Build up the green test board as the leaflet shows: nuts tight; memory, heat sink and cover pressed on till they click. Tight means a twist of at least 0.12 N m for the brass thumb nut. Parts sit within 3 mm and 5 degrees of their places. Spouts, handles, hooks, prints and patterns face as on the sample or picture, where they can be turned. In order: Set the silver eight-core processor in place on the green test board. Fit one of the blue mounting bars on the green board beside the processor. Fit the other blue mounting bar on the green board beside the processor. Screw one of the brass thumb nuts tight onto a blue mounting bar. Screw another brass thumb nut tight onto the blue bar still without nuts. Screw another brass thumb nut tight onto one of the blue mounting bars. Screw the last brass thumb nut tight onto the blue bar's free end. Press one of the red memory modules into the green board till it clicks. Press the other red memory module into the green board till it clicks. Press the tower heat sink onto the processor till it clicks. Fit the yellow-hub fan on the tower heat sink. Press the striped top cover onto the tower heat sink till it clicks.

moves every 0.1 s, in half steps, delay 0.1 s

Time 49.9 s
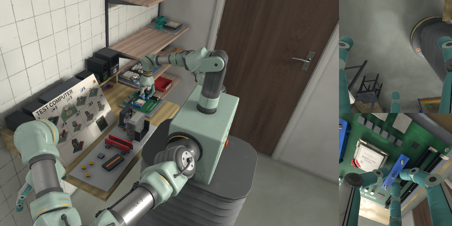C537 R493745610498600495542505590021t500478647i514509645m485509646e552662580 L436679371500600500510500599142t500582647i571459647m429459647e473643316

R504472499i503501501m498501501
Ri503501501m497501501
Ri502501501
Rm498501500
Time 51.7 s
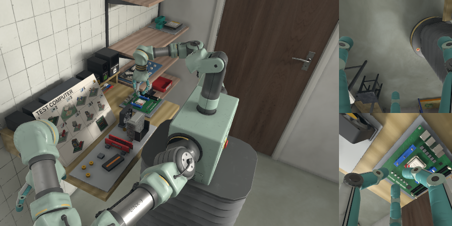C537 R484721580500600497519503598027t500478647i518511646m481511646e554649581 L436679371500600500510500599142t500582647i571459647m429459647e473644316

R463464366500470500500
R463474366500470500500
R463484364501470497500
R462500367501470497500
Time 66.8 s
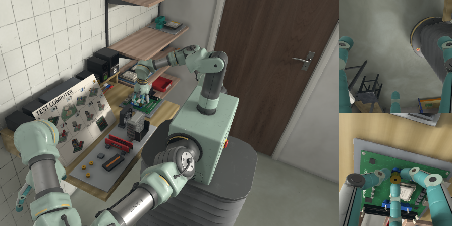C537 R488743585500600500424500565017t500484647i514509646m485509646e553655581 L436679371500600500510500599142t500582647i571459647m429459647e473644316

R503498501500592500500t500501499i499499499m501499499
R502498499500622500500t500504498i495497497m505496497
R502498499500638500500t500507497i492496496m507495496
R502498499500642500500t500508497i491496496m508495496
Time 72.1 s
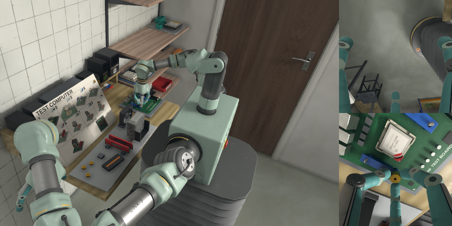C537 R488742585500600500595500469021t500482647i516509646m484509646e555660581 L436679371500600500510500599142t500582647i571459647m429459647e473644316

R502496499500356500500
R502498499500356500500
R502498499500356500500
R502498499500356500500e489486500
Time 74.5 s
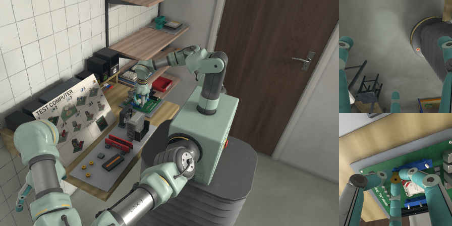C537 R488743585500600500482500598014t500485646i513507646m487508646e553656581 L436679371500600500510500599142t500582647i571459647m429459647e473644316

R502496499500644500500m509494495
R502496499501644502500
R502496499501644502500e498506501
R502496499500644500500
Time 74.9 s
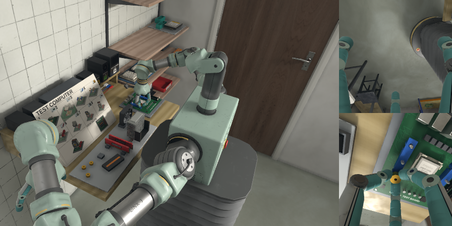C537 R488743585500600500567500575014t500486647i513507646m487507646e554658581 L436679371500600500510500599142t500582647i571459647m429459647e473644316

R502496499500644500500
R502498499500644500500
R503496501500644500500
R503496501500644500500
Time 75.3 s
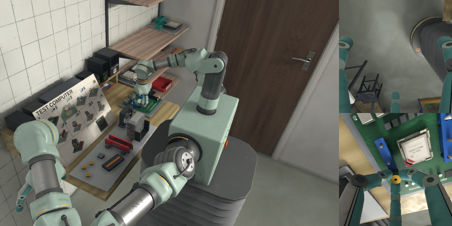C537 R488743585500600500600500504014t500486647i513507646m487507646e555660581 L436679371500600500510500599142t500582647i571459647m429459647e473644316

R503496501500644500500
R502496499502644499500
R504498499500644500500
R504498499500646500500
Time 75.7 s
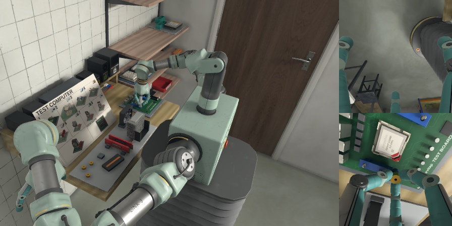C537 R488743585500600500578500438014t500486647i513508646m487508646e555662581 L436679371500600500510500599142t500582647i571459647m429459647e473644316

R504498499500646500500e497510499
R504496499500644500500
R502496499500644500500
R504496499500644500500
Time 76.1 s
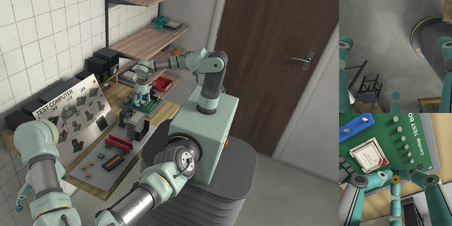C537 R488743585500600500498500400014t500486647i513508646m487507646e556664581 L436679371500600500510500599142t500582647i571459647m429459647e473643316

R504496499500644500500
R502496499500644500500
R502496499500644500500
R502496499500644500500e497510499
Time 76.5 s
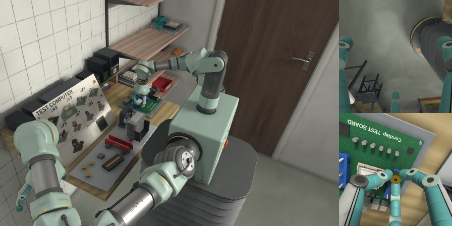C537 R488743585500600500434500425014t500486647i513508646m487508646e557666581 L436679371500600500510500599142t500582647i571459647m429459647e473643316

R502496499500644500500
R502496499500636500500
R502496499500600500500
hold
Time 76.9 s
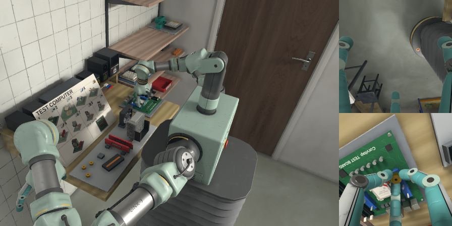C537 R488743585500600500400500494014t500486646i513508646m487508646e557668581 L436679371500600500510500599142t500582647i571459647m429459647e473644316

hold
hold
hold
hold
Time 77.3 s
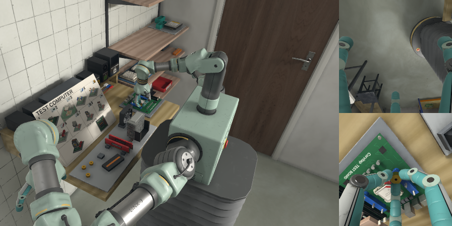C537 R488743585500600500400500510014t500486647i513508646m487508646e557668581 L436679371500600500510500599142t500582647i571459647m429459647e473644316

R502496499500498500500t500504498i495496498m505497498
R502496499500488500500t500501500i499500500m501500500
R501496497500450500500t500499500i501501500m499501500
R501496497500408500500t500497500i502501500m498501500
R501494497500376500500
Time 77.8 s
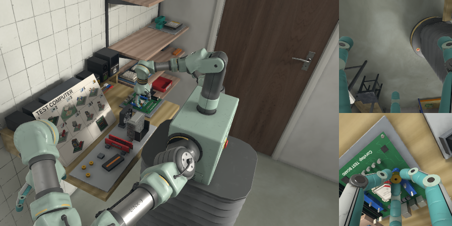C537 R488743585500600500401500488018t500484647i515509647m485509646e557668581 L436679371500600500510500599142t500582647i571459647m429459647e473644316

R502494499500362500500
R502494499500358500500t500499500e492480501
R503496501500356500500
R502496499500356500500
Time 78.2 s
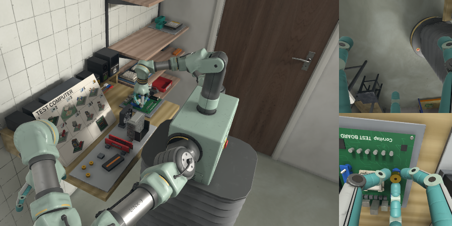C537 R488743585500600500438500421020t500482647i516509647m485509646e556665581 L436679371500600500510500599142t500582647i571459647m429459647e473644316

R502498499500356500500
R502498499500356500500
R502498499500356500500m499500500
R502496499500356500500t500499500
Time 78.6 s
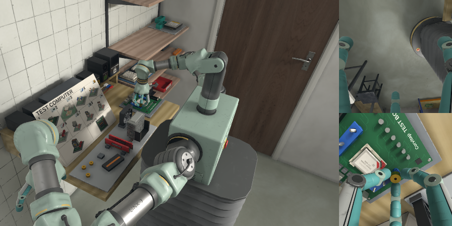C537 R488743585500600500505500400020t500482647i516509647m485509646e556664581 L436679371500600500510500599142t500582647i571459647m429459647e473644316

R502496499500356500500
R502498499500356500500
R502498499500356500500e489482500
R502498499500356500500
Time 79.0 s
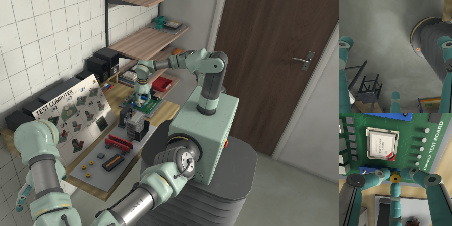C537 R488743585500600500575500434021t500481647i516509647m484509646e556662581 L436679371500600500510500599142t500582647i571459647m429459647e473644316

R502498499500356500500
R504498499500356500500
R502496499500356500500
R502498499500356500500
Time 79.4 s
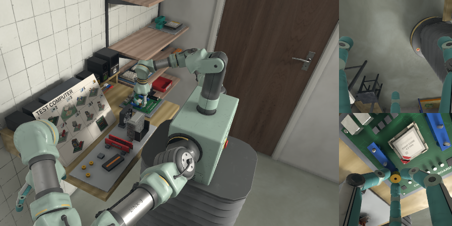C537 R488743585500600500600500509021t500481647i516509647m484509646e555659581 L436679371500600500510500599142t500582647i571459647m429459647e473644316

R502496499500356500500
R502498499500356500500
R502496499500356500500
R502498499500356500500
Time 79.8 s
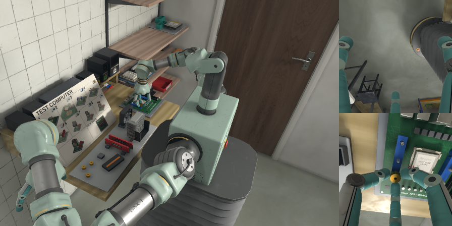C537 R488743585500600500554500584021t500481647i516509647m484509646e554658581 L436679371500600500510500599142t500582647i571459647m429459647e473644316

R502498499500356500500
R502500499500356500500e488484496
R502500499500356500500
R502500499500356500500
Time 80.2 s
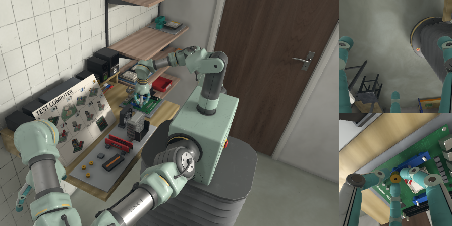C537 R488743585500600500486500599021t500481647i516509647m484509646e554656581 L436679371500600500510500599142t500582647i571459647m429459647e473644316

R502500499500364500500
R503500501500400500500
hold
R502498499500478500500
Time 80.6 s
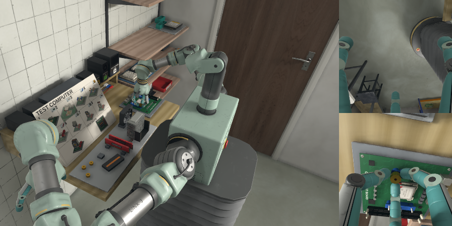C537 R488743585500600500424500566021t500481647i516509647m484509646e553654581 L436679371500600500510500599142t500582647i571459647m429459647e473644316

hold
hold
hold
R502496499500504500500t500506500i495497500m504498500
R502498499500514500500
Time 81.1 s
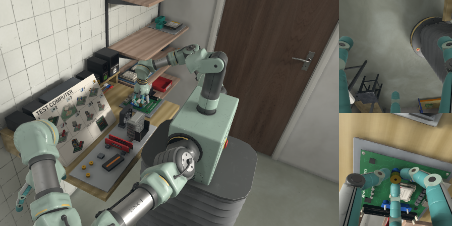C537 R488743585500600500423500564019t500482647i515509647m484509646e552654581 L436679371500600500510500599142t500582647i571459647m429459647e473644316

R502498499500550500500t500506500i495497500m504498500
R502498499500592500500t500502499i496498498m502499499
R502498499500624500500t500505496i492496495m506496496
R502498499500638500500t500508495i489494493m509494494
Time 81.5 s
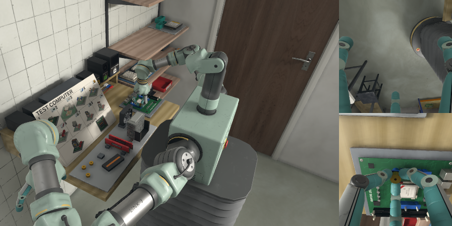C537 R488743585500600500454500589015t500485647i513507647m486508647e553655581 L436679371500600500510500599142t500582647i571459647m429459647e473644316

R502498499500642500500t500509495i488494493m510493494
R502496499500644500500t500509496
R504496499500644500500
R504496499500644500500e498506501
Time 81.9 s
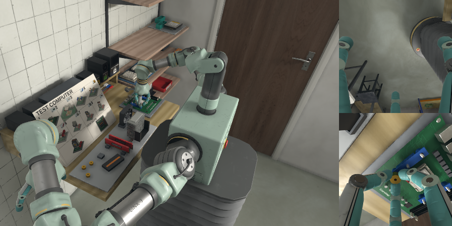C537 R488743585500600500532500595014t500485646i513507647m487508646e554658581 L436679371500600500510500599142t500582647i571459647m429459647e473644316

R502496499500644500500
R502496499500644500500
R502496499500644500500
R502496499502644499500
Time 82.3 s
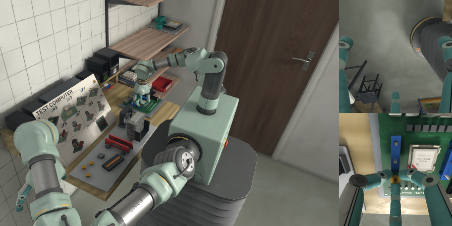C537 R488743585500600500586500551014t500485646i513507647m487508646e554658581 L436679371500600500510500599142t500582647i571459647m429459647e473644316

R502496499502644499500
R502496499502644499500
R502496499500644500500
R502496499500644500500
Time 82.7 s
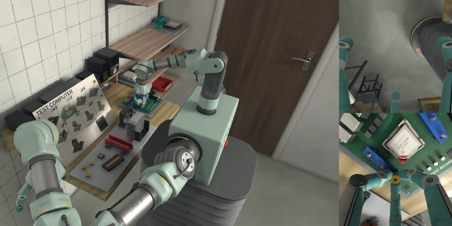C537 R488743585500600500593500464014t500486646i513507647m487508646e555661581 L436679371500600500510500599142t500582647i571459647m429459647e473644316

R502496499500644500500
R502496499500644500500e496506500
R504496499500644500500
R502496499500646500500
